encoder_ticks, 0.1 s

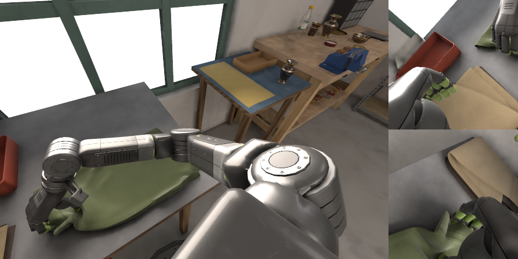R joints 55 14 -62 93 65 -72 -24, 424 73 16, 0 -3 -100, 5 100 -3, 45, tips 14 16 124, 21 76 125, 4 76 125, -12 77 122, -27 79 109. L joints 22 56 2 124 70 -88 2, 412 312 151, 0 0 -100, -87 50 0, 62, tips 15 -9 125, 21 -85 126, 4 -86 125, -12 -86 122, -28 -88 109. Torso joints 250. Base. Head -48 45. Camera 84 -58 557, 41 -53 -74, -74 -67 6
2677,2210,1340,3104,2791,1230,1778,45,14,16,124,21,76,125,4,76,125,-12,77,122,-27,79,109,2298,2684,2076,3457,2845,1047,2071,62,15,-9,125,21,-85,126,4,-86,125,-12,-86,122,-28,-88,109,250,0,0,2048,1498,2560

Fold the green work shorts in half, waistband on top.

2674,2217,1343,3106,2793,1231,1773,42,15,20,124,21,74,125,4,75,125,-12,72,122,-27,75,109,2299,2684,2075,3457,2845,1047,2072,62,15,-8,124,22,-85,126,4,-86,125,-12,-86,122,-28,-88,109,249,0,0,2048,1498,2560
